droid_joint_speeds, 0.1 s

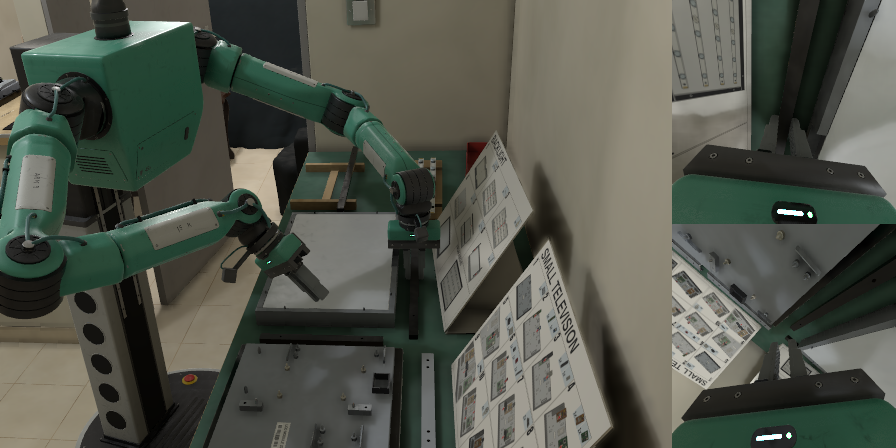R joints 63 57 -85 125 29 -67 14, 572 -224 130, 66 9 -75, -70 45 -56, 14. L joints 66 17 -81 68 -112 82 -25, 676 73 15, 1 0 -100, -97 -24 -1, 17. Torso joints 725. Base. Camera 1009 -1196 814, -33 83 -46, 94 35 -5

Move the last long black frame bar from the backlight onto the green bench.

[-0.26, -0.31, -0.14, 0.32, -1.09, 0.02, 0.10, 0.87, 0.02, 0.01, 0.01, 0.03, 0.01, 0.03, 0.01, 1.00, -0.018, 0.000, 0.000, 0.00]
